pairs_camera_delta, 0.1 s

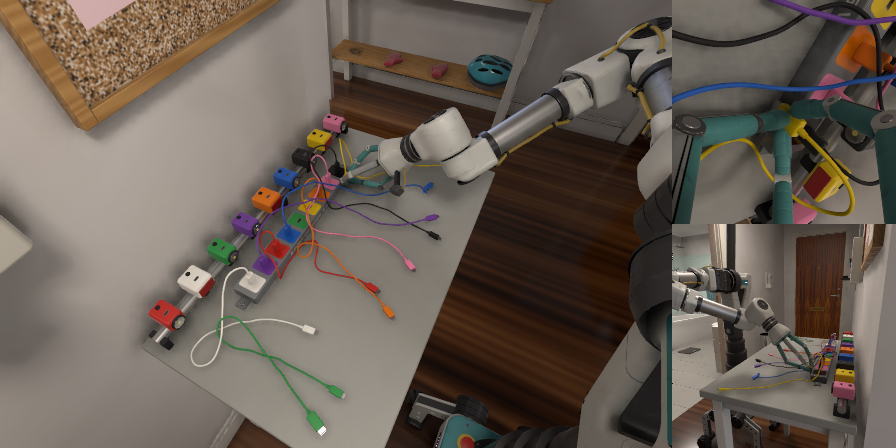R 34 -112 917, -58 20 79, -66 -69 -31, 6, tips 0 -1 198, 13 6 199, -12 5 199. Base. Camera 681, -4 -62 -79

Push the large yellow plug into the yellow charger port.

position x=-1 y=-1 z=+0 grip=-6 thumb thumb_x=+0 thumb_y=+2 thumb_z=-1 index index_x=-21 index_y=-4 index_z=-7 middle middle_x=+20 middle_y=-3 middle_z=-8 | base forward=+0 left=+0 turn_left=+0.0
